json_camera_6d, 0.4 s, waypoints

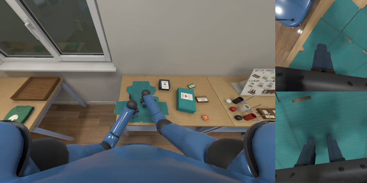R 70 146 967, 0 57 82, -1 82 -57, 29. L -34 223 834, 3 57 82, -40 -75 53, 0. Base. Head 0 55. Camera 890, 0 -57 -82
{"right": {"position": [0.070, 0.146, 0.967], "rotation": [1.000, 0.011, -0.003, -0.011, 0.822, -0.570], "gripper": 0.029}, "left": {"position": [-0.034, 0.223, 0.834], "rotation": [-0.915, 0.344, -0.210, -0.402, -0.746, 0.531], "gripper": 0.000}, "base": [0.000, 0.000, 0.000], "head": [0.001, 0.961]}

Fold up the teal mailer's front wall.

{"right": {"position": [0.072, 0.156, 0.975], "rotation": [1.000, 0.009, -0.003, -0.009, 0.818, -0.575], "gripper": 0.030}, "left": {"position": [0.001, 0.284, 0.828], "rotation": [-0.998, 0.053, -0.036, -0.064, -0.795, 0.603], "gripper": 0.000}, "base": [0.000, 0.000, 0.000], "head": [0.001, 0.961]}
